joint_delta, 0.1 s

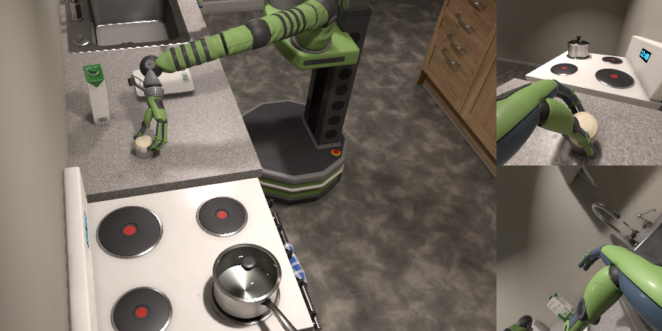R joints 0 43 10 142 -19 -92 55, 562 -4 1104, 48 88 2, 85 -47 22, 118, tips 15 -28 141, 23 110 144, 6 110 144. L joints 32 67 39 44 73 -78 -37, 817 649 961, 45 31 -84, 52 -85 -4, 61, tips 17 2 145, 24 -75 144, 7 -75 143. Torso joints 511. Camera 905 1990 2214, -23 -66 -71, -96 26 7

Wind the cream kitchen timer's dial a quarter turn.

R500499501500501502500500 L534473501574487556493485t499476504i498516496m500510497
